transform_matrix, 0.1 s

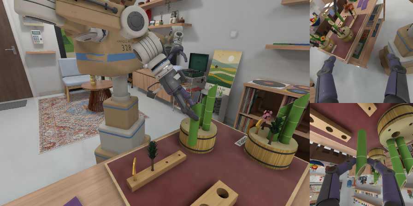R 511 -406 220, 64 4 -77, -6 100 0, 22, tips 0 -19 145, 0 20 146. L 331 141 288, 11 -75 -65, -93 15 -33, 126, tips 0 75 146, 0 -74 147. Base. Camera 525 -825 421, -30 87 -39, 95 33 2
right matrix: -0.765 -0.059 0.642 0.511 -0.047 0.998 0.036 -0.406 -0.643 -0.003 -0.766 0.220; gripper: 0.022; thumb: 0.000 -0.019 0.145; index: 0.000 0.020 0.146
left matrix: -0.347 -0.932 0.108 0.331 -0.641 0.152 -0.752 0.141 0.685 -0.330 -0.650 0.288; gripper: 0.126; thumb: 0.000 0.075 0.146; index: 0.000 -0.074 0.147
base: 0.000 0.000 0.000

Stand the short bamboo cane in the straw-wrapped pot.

right matrix: -0.746 -0.223 0.627 0.513 -0.173 0.975 0.141 -0.366 -0.643 -0.003 -0.766 0.222; gripper: 0.007; thumb: 0.000 -0.007 0.141; index: 0.000 0.000 0.139
left matrix: -0.347 -0.932 0.108 0.331 -0.639 0.151 -0.754 0.141 0.686 -0.330 -0.648 0.288
